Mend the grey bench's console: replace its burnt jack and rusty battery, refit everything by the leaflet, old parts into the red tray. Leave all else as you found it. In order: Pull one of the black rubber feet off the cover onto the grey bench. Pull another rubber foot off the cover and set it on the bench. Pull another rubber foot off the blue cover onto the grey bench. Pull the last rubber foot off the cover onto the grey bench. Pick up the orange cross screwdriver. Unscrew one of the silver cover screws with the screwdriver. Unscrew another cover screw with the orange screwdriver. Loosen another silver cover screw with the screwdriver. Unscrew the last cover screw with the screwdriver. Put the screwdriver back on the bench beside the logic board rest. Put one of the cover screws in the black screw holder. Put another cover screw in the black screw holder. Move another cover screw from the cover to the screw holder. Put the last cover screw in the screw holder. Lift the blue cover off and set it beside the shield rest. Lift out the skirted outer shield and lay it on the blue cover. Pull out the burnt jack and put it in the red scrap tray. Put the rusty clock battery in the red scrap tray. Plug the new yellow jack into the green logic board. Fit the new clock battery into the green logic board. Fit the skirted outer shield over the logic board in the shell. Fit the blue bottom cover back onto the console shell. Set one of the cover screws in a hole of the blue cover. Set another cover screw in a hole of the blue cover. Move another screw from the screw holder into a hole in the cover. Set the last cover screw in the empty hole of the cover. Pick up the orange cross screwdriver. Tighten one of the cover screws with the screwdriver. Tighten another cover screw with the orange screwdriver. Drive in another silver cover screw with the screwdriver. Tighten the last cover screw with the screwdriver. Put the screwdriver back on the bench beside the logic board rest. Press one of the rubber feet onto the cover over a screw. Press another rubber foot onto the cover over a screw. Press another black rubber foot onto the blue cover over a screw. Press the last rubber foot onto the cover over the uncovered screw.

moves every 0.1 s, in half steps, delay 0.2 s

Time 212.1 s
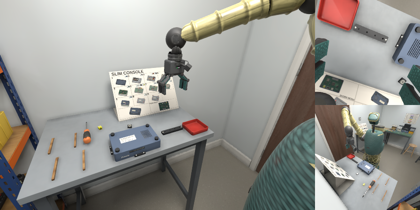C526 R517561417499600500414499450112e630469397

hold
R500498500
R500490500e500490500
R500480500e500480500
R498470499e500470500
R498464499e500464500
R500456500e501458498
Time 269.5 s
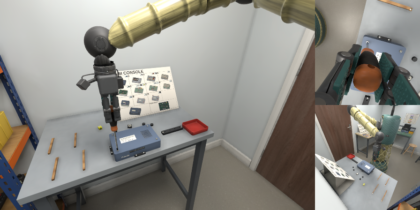C526 R458563364499600500442499582031e567465391

R499508502498392499500
R499508502498392499500
R500508500500394500500
R498508499499394502500
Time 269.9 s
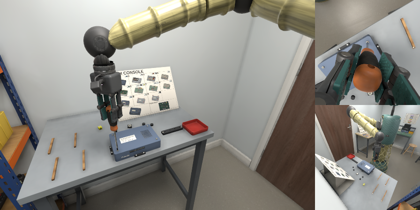C526 R458563364500600500402500518031e568471394

R499508502497392501500
R497508501497394501500
R498508499497394501500
R498508499499394502500
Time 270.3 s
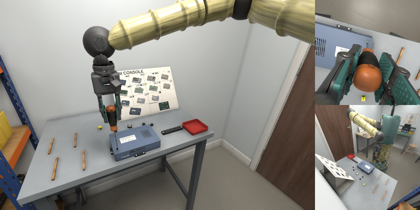C526 R458563364501600500417500444031e569475395

R498508499497392501500e510532512
R498508499497392501500e508532511
R500508500497406501500e509524509
R500508500499444502500e503520506
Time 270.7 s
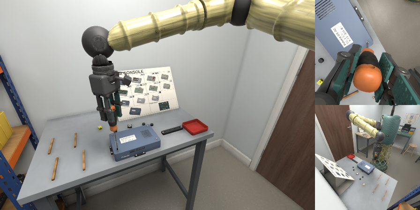C526 R457563364501600501480501402031e569480397

Re504512505
hold
hold
R500498500497520501500
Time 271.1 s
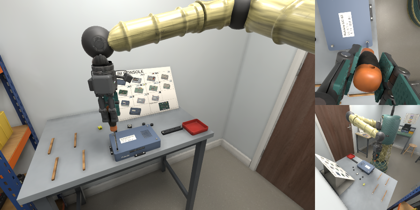C526 R457563364501600501504501400031e569481397

R499490502497544501500
R499490502499572502500
R500492500500594500500
R501496498500602500500
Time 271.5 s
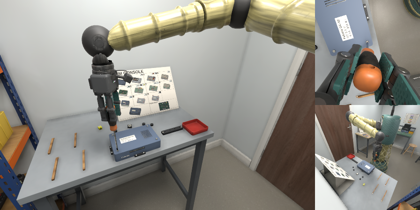C526 R457562364501600500473500404031e569479397

R500498500502604501500
R502500501502604501500
R502498501500604500500
R500498500500604500500
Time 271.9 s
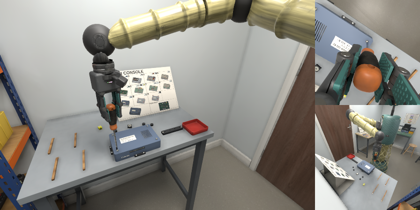C526 R458562364500600499414500450031e569474395

R500498500500606500500
R501500498500604500500
R501498498500604500500
R501498498502604501500
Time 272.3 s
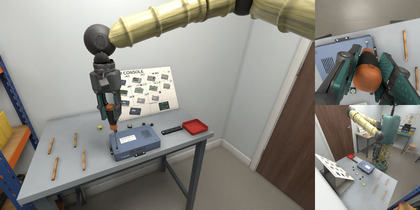C526 R458562364500600499403500525031e569469393

R501498498502604501500e497476489
R501498498500606500500
R501500498500606500500
R500498500500604500500
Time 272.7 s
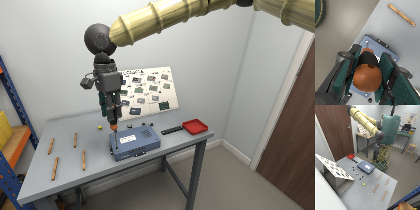C526 R458562364499600500449500586031e568464391

R501498498500604500500
R501498498502604501500
R499500497502606501500
R499498497500606500500
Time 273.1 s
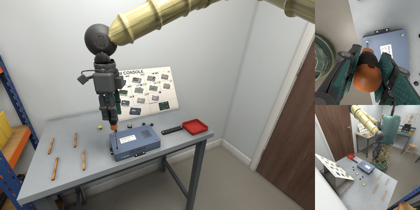C526 R458562364499600500524500597031e566457387

R499498497500606500500
R500498500500608500500
R501500498501610498500
R498502499503612499500
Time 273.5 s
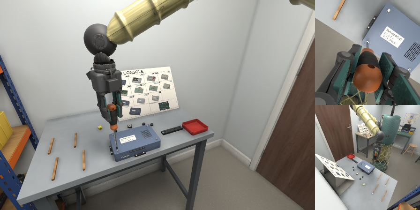C526 R458562364499600501586500550031e563449381

R498510499502612501500
R498514499502590501500
R500508500500510500500
R500508500500428500500
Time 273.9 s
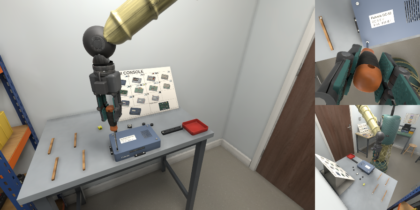C526 R458563363500600501597500475031e558440373

R502508501498392499500
R504508502498388499500
R502508501500388500500
R502508501500388500500
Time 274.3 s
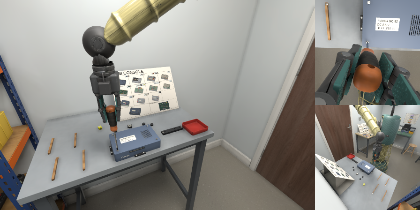C526 R458563363500600501593500538031e561447380

R501508503498388499500
R501508503498388499500
R502508501498390499500
R502508501500392500500
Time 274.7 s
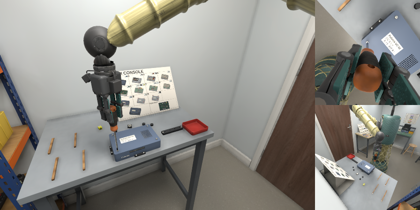C526 R458563364499600501536500593031e565456386

R499508502500392500500
R499508502499392497500
R499508502498394499500
R499508502500392500500
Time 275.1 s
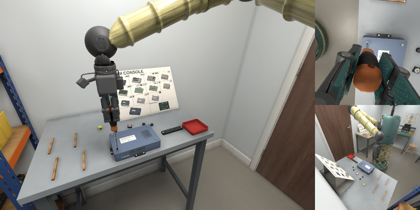C526 R458563364499600500460500592031e567463390

R499508502500394500500
R499508502500394500500
R499508502500392500500
R499508502500392500500
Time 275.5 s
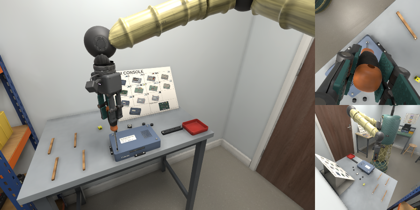C526 R458563364500600500407500537031e568469393

R499508502500392500500
R499508502500392500500
R499508502500394500500
R499508502499394502500
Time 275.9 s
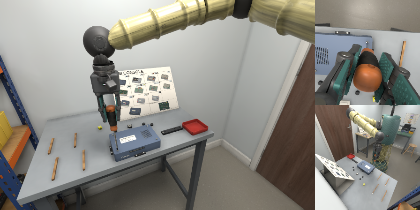C526 R458563364501600500408501461031e568474395

R497508501499394502500
R498508499499394502500
R498508499499394502500
R498508499499406502500
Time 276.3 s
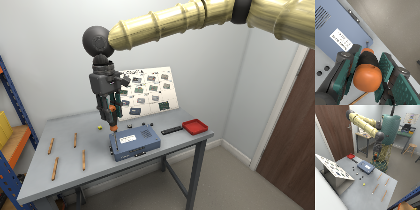C526 R458563364501600500461501408031e569478396

R500508500499444502500
hold
hold
R497498501499518502500e505506503
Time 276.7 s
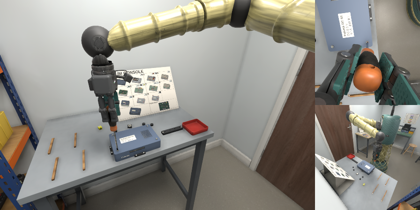C526 R458563363501600501503501400031e569480397

R499490502499544502500
R499488502499572502500
R500492500499592502500
R500498500500602500500
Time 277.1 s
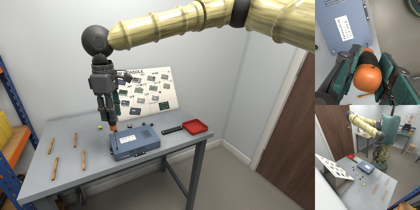C526 R457562364501600500473500404031e569479397

R499500502500604500500
R500498500500604500500
R503498499500604500500
R503498499500604500500
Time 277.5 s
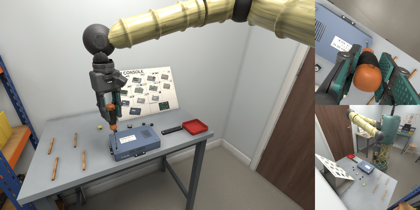C526 R457562364500600499414499450031e569474395

R500498500500604500500
R500500500500606500500
R500498500502606501500
R501498498502604501500
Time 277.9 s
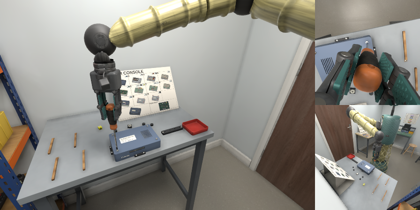C526 R458562364499600499403500526031e569469393

R501498498500604500500
R501500498500604500500e495476488
R501498498500604500500
R501500498500604500500
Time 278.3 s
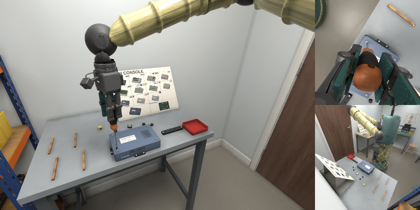C526 R458561364498600500449499586031e568463390

R501498498500604500500
R501498498500604500500
R501498498500606500500
R499498497503606499500
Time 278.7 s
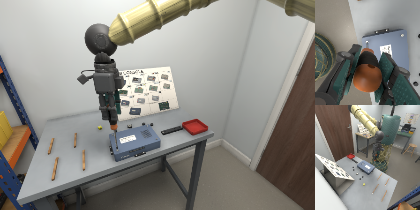C526 R458562364499600500524500597031e566456386

R499498497503608499500
R499498497502610501500
R499500497500610500500
R498502499500608500500
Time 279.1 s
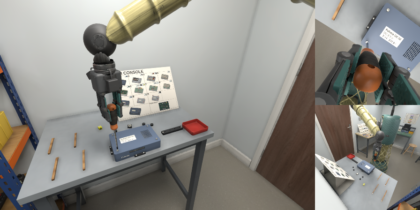C526 R458561364499600502587500550031e562447380

R497508501502610501500
R500514500502592501500
R501510498500510500500
R503508499501428498500
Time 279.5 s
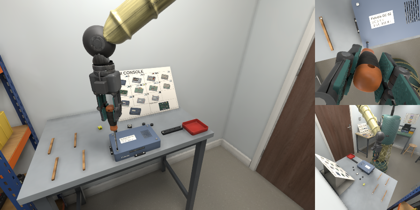C526 R458563363500600501597500475031e557439372

R502508501499392497500
R501508503496388498500
R502508501498388499500
R503508499498388499500
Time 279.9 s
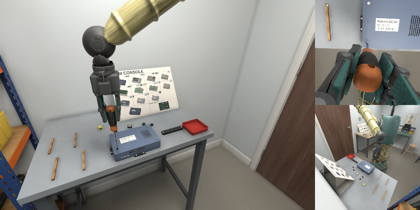C526 R458563363500600502593500538031e561447379

R502508501498388499500
R502508501498388499500
R502508501499390497500
R502508501499392497500
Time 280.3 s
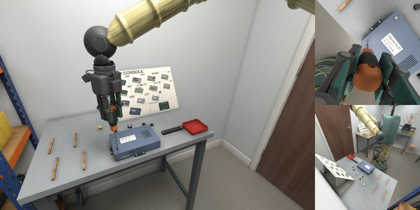C526 R458563363499600501536499593031e565455386

R501508503499394497500
R501508503499392497500
R501508503498392499500
R501508503500392500500
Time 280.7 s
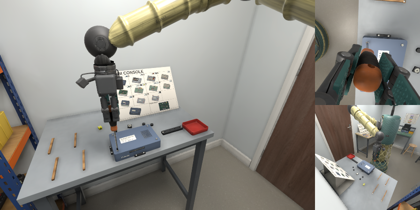C526 R458563364499600500460500592031e567463390

R499508502500392500500
R499508502501394498500
R499508502501394498500
R499508502500394500500
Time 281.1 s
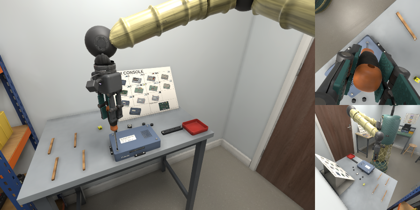C526 R458563364500600499407500537031e568469393

R499508502500392500500
R499508502500394500500
R497508501500394500500
R497508501500392500500
